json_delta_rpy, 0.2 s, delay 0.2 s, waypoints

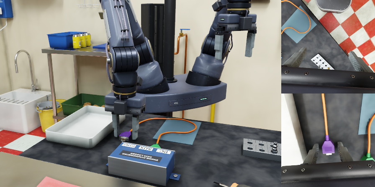R 396 -389 17, 0 0 -100, 69 72 0, 48. L 444 -43 239, 0 0 -100, 0 100 0, 110. Camera 1095 -655 370, -87 39 -29, 41 91 0

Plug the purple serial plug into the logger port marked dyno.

{"right": {"position": {"x": 0.1, "y": 0.9, "z": -0.2}, "rotation": {"roll": 0.0, "pitch": 0.0, "yaw": 0.1}, "grip": 0.00}, "left": {"position": {"x": 0.1, "y": -0.2, "z": 0.0}, "rotation": {"roll": -0.1, "pitch": -0.1, "yaw": 0.0}}}
